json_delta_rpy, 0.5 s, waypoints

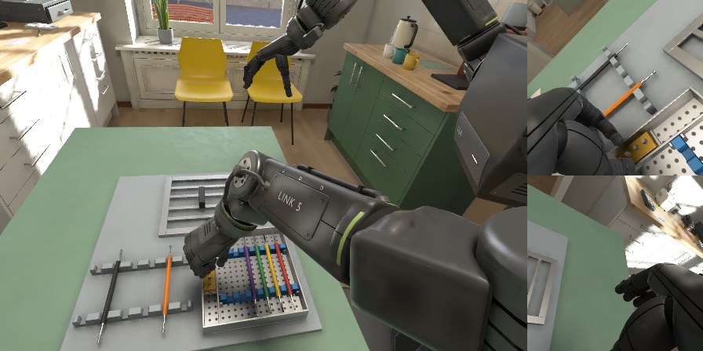R 545 -12 261, 0 0 -100, 100 0 0, 81, tips 13 -10 103, 18 89 104, 3 90 105, -11 90 102, -24 88 86. L 520 320 63, -12 -7 -99, -85 -51 14, 7, tips 12 -25 104, 13 -54 106, 5 -36 61, -8 -34 55, -18 -33 49. Base. Camera 383 572 481, 19 -77 -61, -94 -31 9

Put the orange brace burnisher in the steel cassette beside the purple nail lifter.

{"right": {"position": {"x": 0.2, "y": 0.2, "z": 0.1}}, "left": {"position": {"x": 67.4, "y": 40.6, "z": -30.7}, "rotation": {"roll": 1.1, "pitch": -2.2, "yaw": -2.0}, "thumb": {"thumb_x": 0.1, "thumb_y": 0.6, "thumb_z": 0.0}, "index": {"index_x": -0.1, "index_y": 0.1, "index_z": 0.0}, "middle": {"middle_x": 0.0, "middle_y": -0.1, "middle_z": 0.8}, "ring": {"ring_x": 0.0, "ring_y": 0.2, "ring_z": -0.1}, "little": {"little_x": -0.1, "little_y": -0.3, "little_z": 1.1}}, "base": {"forward": 0.0, "left": -0.1, "turn_left": 0.0}}
